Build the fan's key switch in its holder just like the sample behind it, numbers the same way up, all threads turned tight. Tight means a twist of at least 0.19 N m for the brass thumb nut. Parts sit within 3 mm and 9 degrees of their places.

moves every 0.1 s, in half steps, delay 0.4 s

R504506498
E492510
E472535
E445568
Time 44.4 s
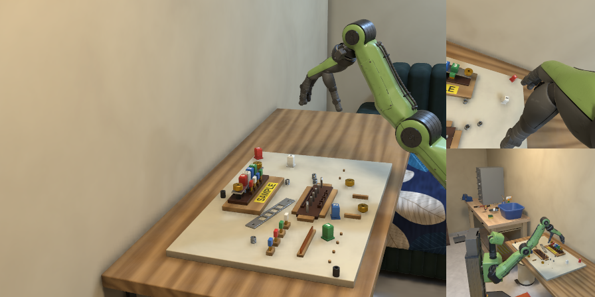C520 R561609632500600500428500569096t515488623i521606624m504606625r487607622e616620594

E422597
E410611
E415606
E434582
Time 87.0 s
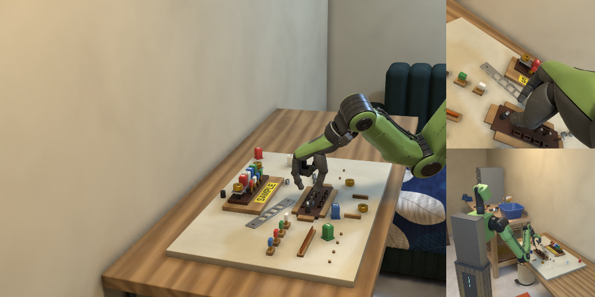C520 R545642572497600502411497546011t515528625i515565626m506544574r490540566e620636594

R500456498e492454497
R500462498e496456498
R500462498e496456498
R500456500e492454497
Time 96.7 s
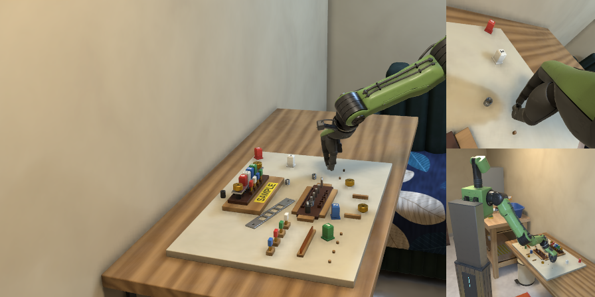C520 R568653633500600503483497598002t515535625i516559626m506544569r490541561e641578614

R472488470498540496500
R472488464498544496500
R473484458496550494500
R473482450497554490500
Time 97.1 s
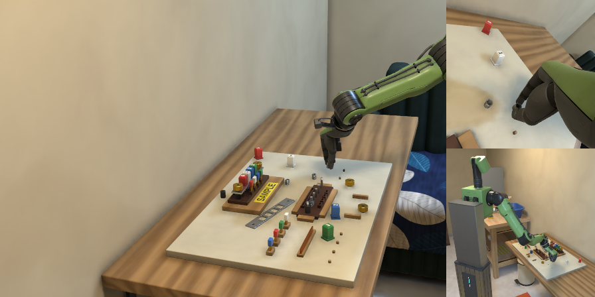C520 R567652632501600503490497599002t515535625i516559626m506544568r490541561e640579613

R470480442495556488500
R466482436497558488500
R463486429497560488500
R459488423499558488500
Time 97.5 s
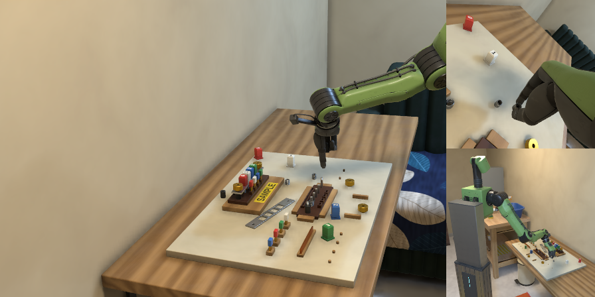C520 R562648624505600500524499597002t515535625i516559626m506544568r490541561e627582604

R462490415501556490500t501505499
R466496410505552492500
R480508410510540499500
R491522421514528507500
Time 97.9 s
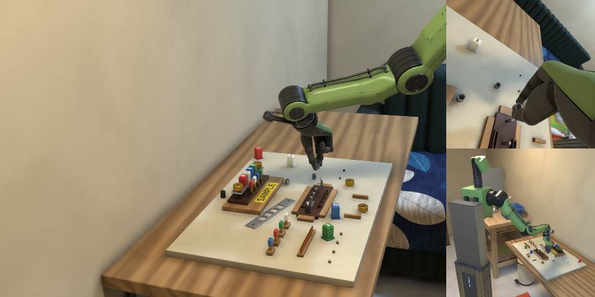C520 R555644609513599493563497578002t515535625i516559626m506544568r490541561e607580590

R501534452511510515500
R503536482505496520500
R502528498503494514500
R498512500500498506500
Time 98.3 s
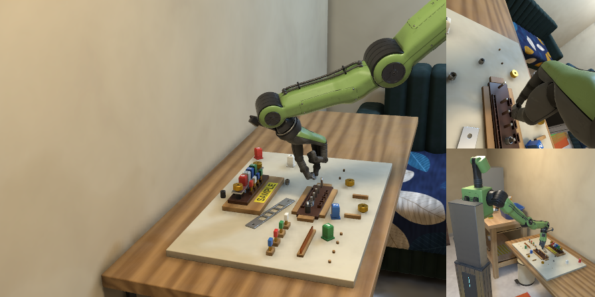C520 R550643590513599493585492552002t515535625i516559626m506544568r490541561e590572575

hold
hold
hold
hold
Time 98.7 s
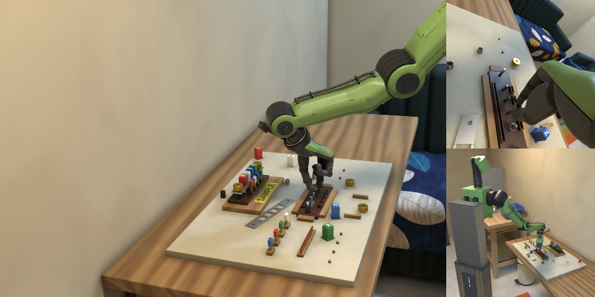C520 R551648587502600497586500551002t515535625i516559626m506544568r490541561e596578573

hold
R496502502500500500500
hold
hold
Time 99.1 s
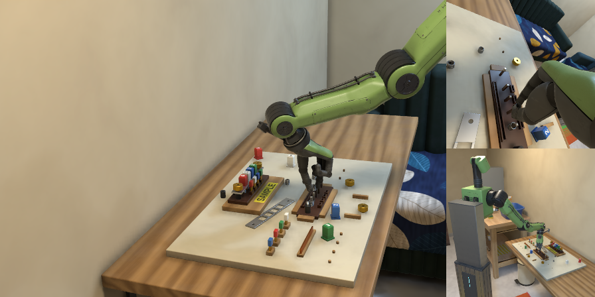C520 R550648586502600497586500551002t515535625i516559626m506544568r490541561e596578573

hold
R500506498494486500500
R498508498488476497500
R498510498490482497500
